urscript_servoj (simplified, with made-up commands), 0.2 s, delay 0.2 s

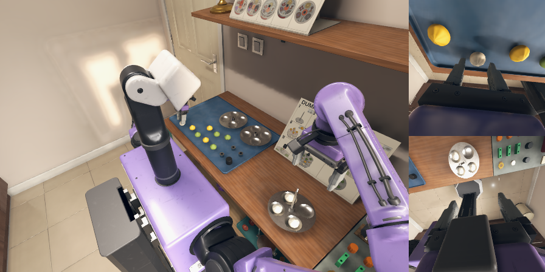R joints 152 53 67 112 0 -131 104, 369 -209 398, 0 0 -100, 0 -100 0, 94. L joints 99 79 60 59 64 103 -57, 385 679 42, -24 2 -97, -7 -100 0, 51. Torso joints 765. Base. Camera -27 -378 863, 36 66 -66, 83 -54 -10
right: servoj([2.6457, 0.9335, 1.1725, 1.9479, 0.0041, -2.2827, 1.8077])
right: rq_move(0)
left: servoj([1.7247, 1.3851, 1.0453, 1.0353, 1.1226, 1.7963, -1.0000])
left: rq_move(115)
set_torso([0.765])
set_base([0.000, 0.000, 0.0000])

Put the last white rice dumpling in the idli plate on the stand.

left: servoj([1.6836, 1.3702, 1.0408, 1.0191, 1.1718, 1.7406, -0.9796])
set_base([0.000, 0.000, 0.0002])
